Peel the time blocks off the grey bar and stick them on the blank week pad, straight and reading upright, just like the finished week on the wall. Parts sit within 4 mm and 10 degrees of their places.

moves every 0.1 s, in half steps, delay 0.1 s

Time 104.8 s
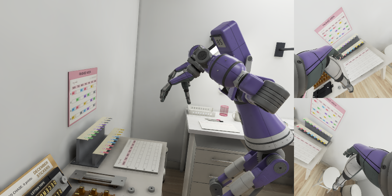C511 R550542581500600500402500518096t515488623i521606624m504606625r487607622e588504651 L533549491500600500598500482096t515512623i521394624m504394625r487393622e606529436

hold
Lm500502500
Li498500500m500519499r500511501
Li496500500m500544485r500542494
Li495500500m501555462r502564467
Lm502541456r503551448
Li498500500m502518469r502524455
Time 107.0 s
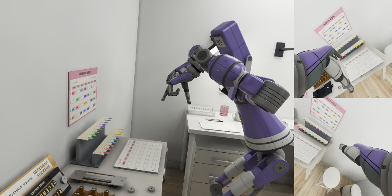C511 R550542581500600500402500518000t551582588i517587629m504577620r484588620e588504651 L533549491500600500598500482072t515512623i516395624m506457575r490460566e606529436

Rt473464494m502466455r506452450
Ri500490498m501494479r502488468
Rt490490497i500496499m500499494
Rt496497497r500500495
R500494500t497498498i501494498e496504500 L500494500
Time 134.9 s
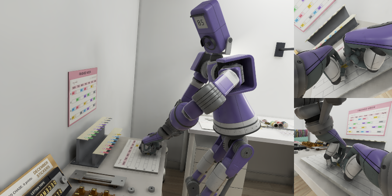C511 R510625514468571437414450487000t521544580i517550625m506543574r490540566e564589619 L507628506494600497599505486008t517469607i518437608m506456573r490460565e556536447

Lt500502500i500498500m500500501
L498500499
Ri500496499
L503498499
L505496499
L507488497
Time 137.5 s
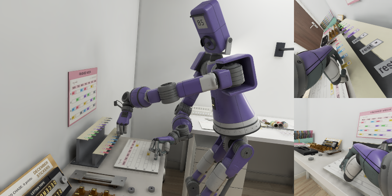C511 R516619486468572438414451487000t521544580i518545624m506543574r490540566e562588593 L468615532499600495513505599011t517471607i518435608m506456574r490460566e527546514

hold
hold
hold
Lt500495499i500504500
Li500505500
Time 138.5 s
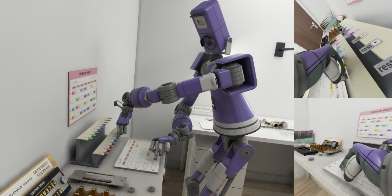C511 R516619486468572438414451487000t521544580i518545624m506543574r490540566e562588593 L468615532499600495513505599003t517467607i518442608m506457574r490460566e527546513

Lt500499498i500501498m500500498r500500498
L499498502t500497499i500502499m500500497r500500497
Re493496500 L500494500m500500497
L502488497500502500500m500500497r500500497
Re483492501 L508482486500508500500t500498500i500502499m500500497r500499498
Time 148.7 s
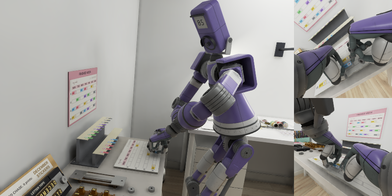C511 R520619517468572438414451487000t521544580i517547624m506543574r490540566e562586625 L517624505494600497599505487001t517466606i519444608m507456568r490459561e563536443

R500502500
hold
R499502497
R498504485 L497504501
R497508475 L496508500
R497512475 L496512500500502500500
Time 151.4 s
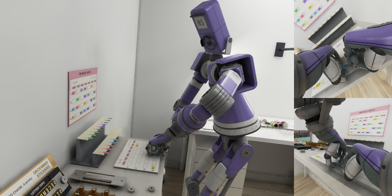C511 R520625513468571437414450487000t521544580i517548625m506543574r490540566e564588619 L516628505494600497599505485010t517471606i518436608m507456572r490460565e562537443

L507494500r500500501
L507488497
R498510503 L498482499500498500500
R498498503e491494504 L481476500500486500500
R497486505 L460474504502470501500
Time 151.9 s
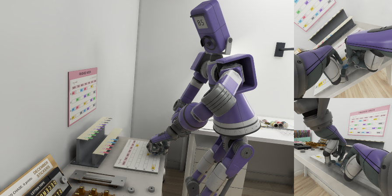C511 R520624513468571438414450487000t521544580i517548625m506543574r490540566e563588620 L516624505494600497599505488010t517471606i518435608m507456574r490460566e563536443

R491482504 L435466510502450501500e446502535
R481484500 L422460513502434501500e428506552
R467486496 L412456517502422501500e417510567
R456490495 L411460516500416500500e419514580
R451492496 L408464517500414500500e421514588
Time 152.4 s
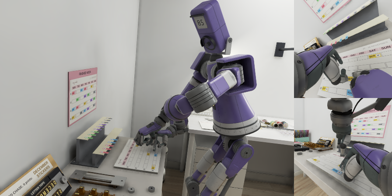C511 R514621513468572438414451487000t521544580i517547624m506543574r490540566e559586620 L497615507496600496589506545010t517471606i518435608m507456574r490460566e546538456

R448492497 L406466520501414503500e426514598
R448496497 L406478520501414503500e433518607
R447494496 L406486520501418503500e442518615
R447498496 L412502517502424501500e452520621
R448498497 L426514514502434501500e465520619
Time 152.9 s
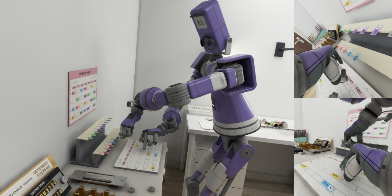C511 R500619512468572438414451487000t521544580i517547624m506543574r490540566e552583617 L473609512499600495536505593010t517471606i518435608m507456574r490460566e530542483

R453498497 L448522508499454502500e480516595
R460500497 L472522504499476502500
R470502496 L486520501499490502500
R480500498 L494516499
R490502501 L498512499499500502500
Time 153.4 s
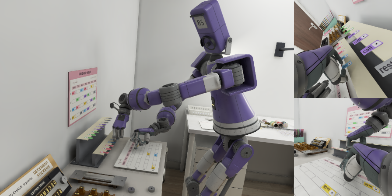C511 R491619511469572438414451487000t521544580i517547624m506543574r490540566e548580614 L466614513500600495513505599010t517471606i518435608m507456574r490460566e527545498

hold
hold
R501500498
hold
hold
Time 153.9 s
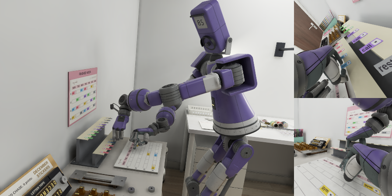C511 R490619511468572438414451487000t521544580i517547624m506543574r490540566e548580614 L466615513499600495513505599010t517471606i518435608m507456574r490460566e527545498

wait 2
R501500498 Lt500497500i500503500
Lt500495500i500505500
hold
Li500505500
Lt500499500i500505500
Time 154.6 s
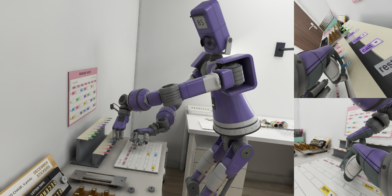C511 R490619510468572438414451487000t521544580i517547624m506543574r490540566e549580613 L466615513499600495513505599004t517467606i518440608m507456574r490460566e527545498

Lt500504500i500505500
Lt500501500i500501499
Lt500499499i500501498m500500498r500500498
L499500502t501497499i501502498m500500497r500500497
L499494502i500502499m500500497
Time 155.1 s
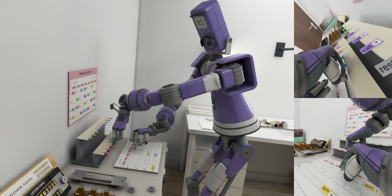C511 R491619510468572438414451487000t521544580i517547624m506543574r490540566e549580613 L466615513499600495513505599003t517467606i519442607m507456572r490460564e527545498

L500490500500502500500m500500497r500500497
R500498500 L504486498500508500500t500499500i500502500m500500497r500499498
L510482492500518500500
L520480479498538499500i500502500r500499499
L530482467498556499500t500498499
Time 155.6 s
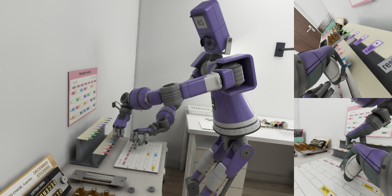C511 R490619511468572438414451487000t521544580i517547624m506543574r490540566e548580614 L467611513498600495522505597001t518466606i519444607m507456568r490459561e527544494

R500500500 L535490458498568499500i501502499e536472384
L537502455499576497500e544470384
L534520460499578497500e552478398
R500502500 L533532464499578497500e558486409
R500502500 L532540475498578499500e557492425
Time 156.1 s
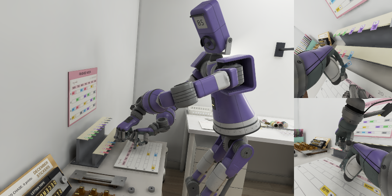C511 R490619511468572438414451487000t521544580i517547624m506543574r490540566e548580614 L476613501496600495580506560001t518465606i519444608m507456568r490458561e540538463

L534544483498578499500e555494437
L533542487498578499500e551492447
L533536492499574497500e544490454
L529528494501562498500e534492467
L525520497501548498500
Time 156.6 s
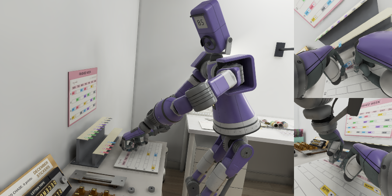C511 R491620511469572438414451487000t521544580i517547624m506543574r490540566e549581614 L484623498495600496600505499001t518465606i519444608m507456568r490458561e552536450

L517512499500526500500
L513510498500512500500
hold
hold
hold
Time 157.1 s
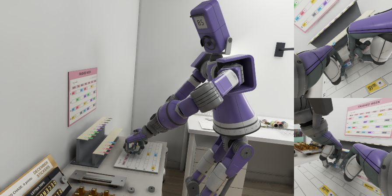C511 R490620511468572438414451487000t521544580i517547624m506543574r490540566e549580614 L487624498494600497599505486001t518465606i519444608m507456568r490458561e554535448

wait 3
R499500502
hold
hold
R501500498 L500502500
R498504487 L497504501
R496508476 L497508501
R495512474 L497512501500502500500
R498516480 L500514500
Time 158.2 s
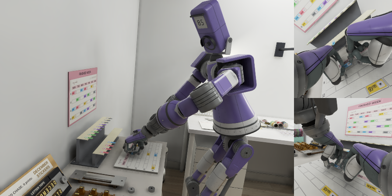C511 R490621508469572438414451487000t521544580i517547624m506543574r490540566e549581609 L487625498494600497599505487001t518465606i519444608m507456568r490458561e554536449

R501518491 L500510500500502500500
R501518498e501502494 L500508500
R501520503
R500520504
R501516503
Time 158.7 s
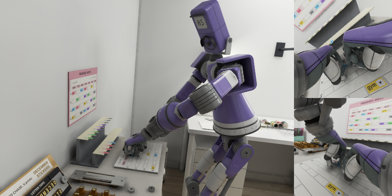C511 R490625506468572438414450487000t521544580i517547624m506543574r490540566e550582607 L487628498494600497599505485001t518465606i519444608m507456568r490458561e553537449

hold
hold
Lt501499500i500502499
Lt500499500i500501500
Lt500501500i500499500
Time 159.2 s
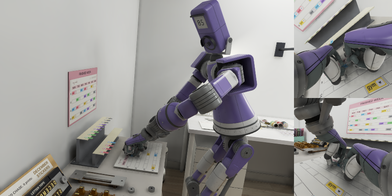C511 R490625506468571437414450487000t521544580i517548625m506543574r490540566e550582607 L487628498494600496599505485000t518465606i519444608m507456568r490458561e553537449

Lt500502500i500498500
Lt500503500i500497500
Lt500503500i500497500
Lt500505501i499493500m500500501r500500501
Lt500503500m500500503r500501503
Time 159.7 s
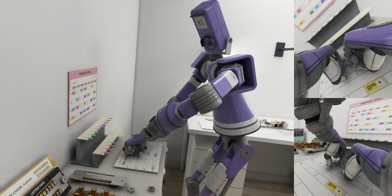C511 R490625506468571437414450487000t521544580i517548625m506543574r490540566e550582607 L487628498494600497599505485006t518469606i519440608m507456568r490458561e553537449

Lt500502500m500500504r500501504
Li499499500m500500504r500501504
hold
L503500499m500500502
L507496500
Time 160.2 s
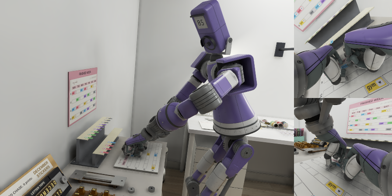C511 R490625506468571437414450487000t521544580i517548625m506543574r490540566e550582607 L487627498494600497599505485010t518471606i518435608m507456573r490460565e553537449

L507490497
R498510503 L500482496
R498498503 L490480494500488500500
R499486506 L480480495500474500500
R498486503 L470472496502452501500e475498518
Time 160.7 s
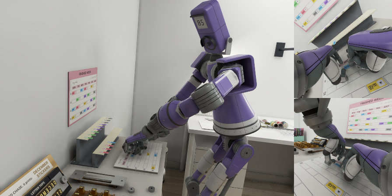C511 R490624507468572438414451487000t521544580i517547624m506543574r490540566e550582608 L486623497494600496600505494010t518471606i518435608m507456574r490460566e554536448

L464464497502434501500e465498528
R500498500 L466456503502422501500e456504541
R501498498 L467454508502416501500e449506553
R507496492 L467456515502416501500e442508565
R517492484 L466464521500416500500e439512578
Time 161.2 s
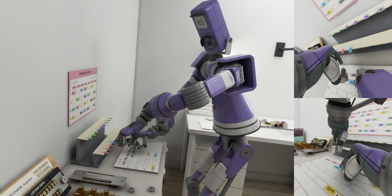C511 R490622506468572438414451487000t521544580i517547624m506543574r490540566e549581608 L478613498496600496582506556010t518471606i518435608m507456574r490460566e543537459

R529486468 L458474526500414500500e436518594
R536488456 L454490526502414501500e439522608
R543494449 L454508521502422501500
R543492449e513504459 L460516516499432502500
R544496450e513504459 L474520508499454502500
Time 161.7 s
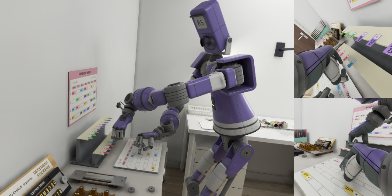C511 R499620496468572438414451487000t521544580i517547624m506543574r490540566e552583601 L467611503499600495526505596010t518471606i518435608m507456574r490460566e529542484

R541496452e513504459 L484516504499472502500
R533500461 L491516499500488500500
R523502474 L496514500
R512502488 L498512499
hold
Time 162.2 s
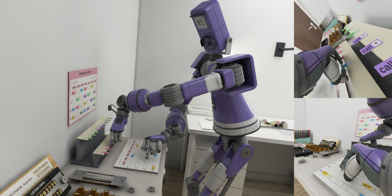C511 R507620487468572438414451487000t521544580i517547624m506543574r490540566e555584594 L464615504499600495513505599010t518471606i518435608m507456574r490460566e528545492

hold
hold
Lt500497501i501504500
Lt500496501i501505500
Lt500496500
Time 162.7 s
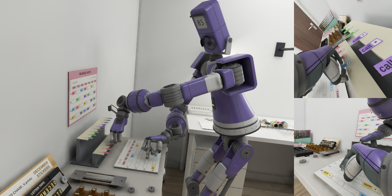C511 R507619487468572438414451487000t521544580i517547624m506543574r490540566e555584594 L464615504499600495513505599007t518469607i518438608m507456574r490460566e528545492

Lt500497500i500505500
Li500505500
Lt500503500i501505500
Lt500501499i500501499
Lt500499498i500501498m500500497r500500498
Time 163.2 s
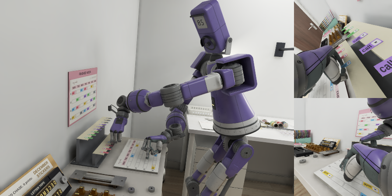C511 R507619487468572438414451487000t521544580i517547624m506543574r490540566e555584594 L464615504499600495513505599004t518468606i519443608m507456574r490460566e528545492

L499500502t500498499r500500497
L499494502t500498499i500502499m500500497
L501488498500502500500t500499500m500500497r500500497
L509480494500510500500t500499500r500499498
L519476481500520500500t500499500i500502500
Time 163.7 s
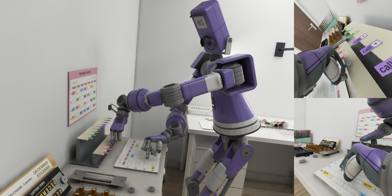C511 R506619487468572438414451487000t521544580i517547624m506543574r490540566e555584594 L465613504499600495515505599002t518466605i519443607m507456570r490460562e528544492

L534476462500540500500m500500499
R501498498 L549482443498556499500t500498500
L559490430498570499500i500502499e567466363
L562500432499574497500e581464371
L566512437499578497500e594468384
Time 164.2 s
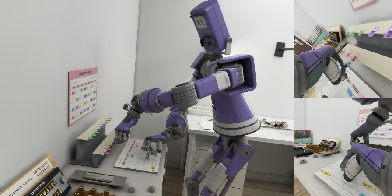C511 R507619487468572438414451487000t521544580i517547624m506543574r490540566e555584594 L477609490497600494561506579001t518466606i519444608m507456568r490459561e542536460

L568522443499578497500e602476398
L570532446498580499500e607478413
R500502500 L567538454498578499500
L564540464498578499500
R500504500 L559546473499572497500
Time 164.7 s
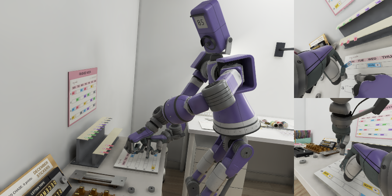C511 R506619487468572438414451487000t521544580i517547624m506543574r490540566e555584594 L494617477495600495598506521001t518466606i519444608m507456568r490459561e567531439

L548540482501560498500
L538534488501544498500
L525524494500526500500
L514514497500510500500
L505506499
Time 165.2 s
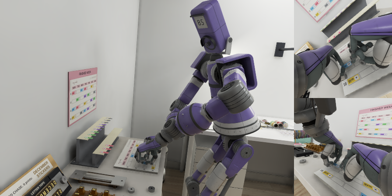C511 R506619487468572438414451487000t521544580i517547624m506543574r490540566e555584593 L503624474494600496599505487001t518466606i519444608m507456568r490459561e576531436

L502502501
hold
hold
R497506486 L497504501
R495510474 L496508500500502500500
R496514472 L496512500
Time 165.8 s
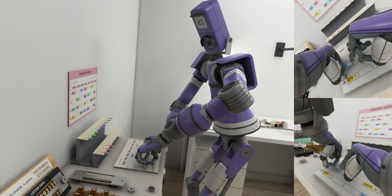C511 R506620486468572438414451487000t521544580i517547624m506543574r490540566e555583590 L503625475494600497599505487001t518466606i519444608m507456568r490459561e575532436

R498516480 L497512501500502500500
R500518493 L499512502500502500500
R500518500 L499508502
R501520503 L500504500500502500500
R501520503
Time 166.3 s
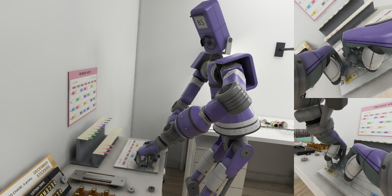C511 R506624482468572438414451487000t521544580i517547624m506543574r490540566e557583587 L502628475494600497599505485001t517466606i519444608m507456568r490459561e574533437

Lt500497498
R499516502
hold
hold
Lt500498499i500502499
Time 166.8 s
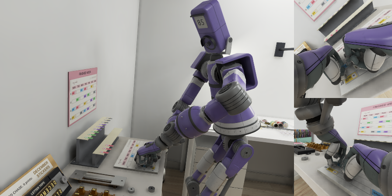C511 R506625482468571437414450487000t521544580i517549625m506543574r490540566e557584587 L503628475494600496599505484000t517465606i518443608m507456568r490459561e574533437

Lt500499500i500501500
Lt500501500i500499500
Lt500502500
Lt500503501i500497500
Lt500503500i499497500
Lt500505500i499493500m500500502r500500502
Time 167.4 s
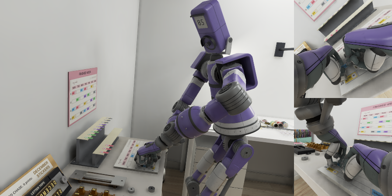C511 R506625482468571437414450487000t521544580i517549625m506543574r490540566e557584587 L503628475494600497599505484004t517467606i518441608m507456568r490459561e574533437

Lt500504500m500500504r500501503
Lr500501504
Ri500498499 Lm499500503
Lm499500502r500500502
Ri500499500 L503500499
